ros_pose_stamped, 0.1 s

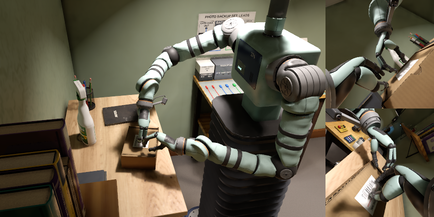R 474 34 88, 13 -2 -99, 23 97 1, 26, tips 13 20 105, 18 59 106, 4 58 105. L 460 98 96, 70 -30 -64, -59 26 -76, 17, tips 12 -23 105, 18 -52 106, 3 -52 105. Base. Camera 549 881 773, -15 -83 -54, -98 17 1
right_pose: {position: {x: 0.4737, y: 0.0337, z: 0.0880}, orientation: {x: 0.118, y: 0.991, z: -0.002, w: 0.067}}
right_gripper: {position: 0.0265}
right_thumb: {thumb_x: 0.0129, thumb_y: 0.0198, thumb_z: 0.1047}
right_index: {index_x: 0.0181, index_y: 0.0593, index_z: 0.1058}
right_middle: {middle_x: 0.0035, middle_y: 0.0585, middle_z: 0.1054}
left_pose: {position: {x: 0.4597, y: 0.0979, z: 0.0963}, orientation: {x: -0.498, y: 0.758, z: -0.350, w: 0.234}}
left_gripper: {position: 0.0167}
left_thumb: {thumb_x: 0.0124, thumb_y: -0.0229, thumb_z: 0.1052}
left_index: {index_x: 0.0181, index_y: -0.0524, index_z: 0.1056}
left_middle: {middle_x: 0.0033, middle_y: -0.0521, middle_z: 0.1053}
base: {forward: 0.0000, left: 0.0000, turn_left: 0.000}

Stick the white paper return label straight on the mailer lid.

right_pose: {position: {x: 0.4726, y: 0.0340, z: 0.0876}, orientation: {x: 0.118, y: 0.991, z: -0.002, w: 0.066}}
right_gripper: {position: 0.0263}
right_thumb: {thumb_x: 0.0124, thumb_y: 0.0200, thumb_z: 0.1049}
right_index: {index_x: 0.0180, index_y: 0.0586, index_z: 0.1051}
right_middle: {middle_x: 0.0036, middle_y: 0.0587, middle_z: 0.1055}
left_pose: {position: {x: 0.4586, y: 0.0982, z: 0.0959}, orientation: {x: -0.498, y: 0.757, z: -0.351, w: 0.235}}
left_gripper: {position: 0.0142}
left_thumb: {thumb_x: 0.0124, thumb_y: -0.0259, thumb_z: 0.1048}
left_index: {index_x: 0.0181, index_y: -0.0523, index_z: 0.1056}
left_middle: {middle_x: 0.0033, middle_y: -0.0522, middle_z: 0.1053}
base: {forward: -0.0001, left: -0.0001, turn_left: 0.000}
